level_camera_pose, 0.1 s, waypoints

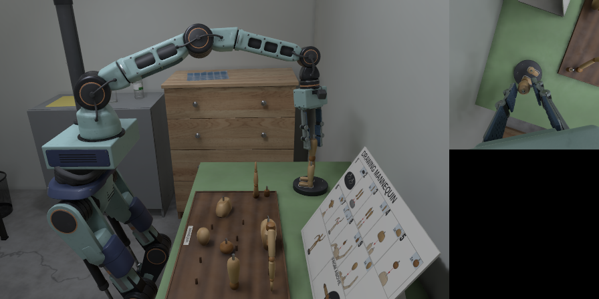R 280 463 1152, 7 99 -15, -87 -1 -49, 39. Base. Camera 630, -2 38 92, 100 4 0
R570616538507599485413499451039 B500500500

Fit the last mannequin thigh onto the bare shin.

R570616538507599485412499452045
